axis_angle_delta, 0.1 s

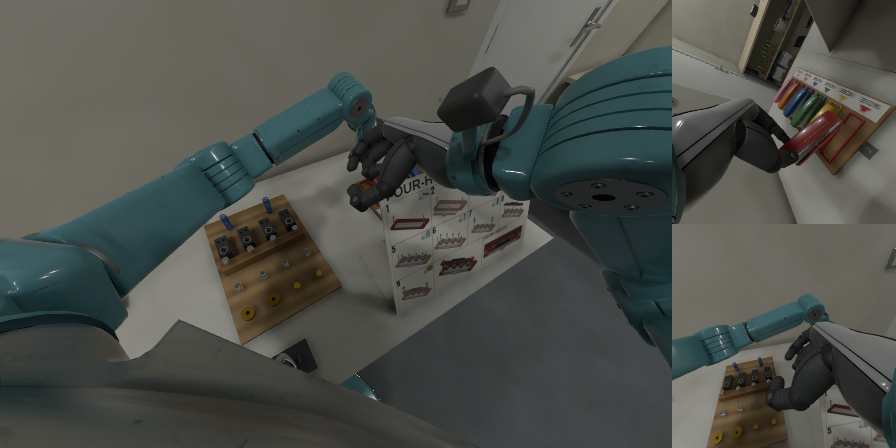R 365 81 330, -23 66 -71, 95 32 0, 19, tips 17 23 106, 17 71 108, 7 43 74. L 686 104 142, 22 22 -95, -68 74 2, 4, tips 15 -33 124, 16 -59 126, 6 -45 62. Base. Camera 154 24 534, 56 20 -80, 33 -94 0

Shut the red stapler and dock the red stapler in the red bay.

right position: 0.0 0.0 0.0; gripper: 1.9; thumb: 0.1 0.0 0.0; index: 0.0 0.0 0.0; middle: 0.0 0.0 0.0
left position: 0.5 -0.3 -1.0; rotation: 0.10 -0.30 0.95 4.7; gripper: 0.0; thumb: 0.2 -1.7 -0.6; index: 0.3 1.7 -0.7; middle: 0.0 0.0 0.0
base: 0.0 0.0 0.0
